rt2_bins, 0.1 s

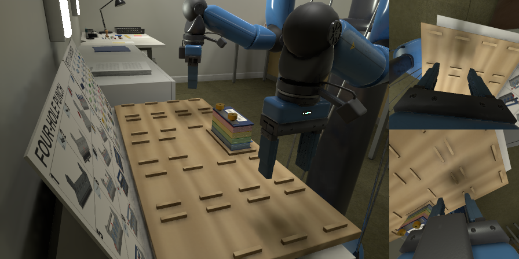R 361 -207 138, 0 0 -100, -38 -93 0, 50. L 369 301 120, 0 0 -100, 100 0 0, 68. Base. Camera 667 635 372, -32 -85 -41, -94 34 3

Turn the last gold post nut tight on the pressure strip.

1 128 128 128 128 128 128 119 128 128 128 128 128 128 70 128 128 128
